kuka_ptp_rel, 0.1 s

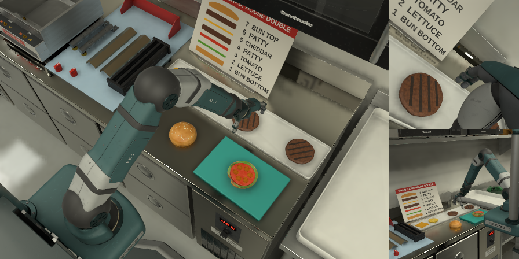R joints 11 41 104 -4 0, 653 -102 93, 2 0 -100, 98 -19 2, 96, tips 15 -17 120, 21 110 121, 4 111 123. Torso joints 735. Base. Camera -46 -446 1207, 42 35 -84, 61 -79 -3

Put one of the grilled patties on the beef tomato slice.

PTP_REL {A1 -0.78, A2 1.84, A3 -3.24, A4 1.30, A5 -0.12}
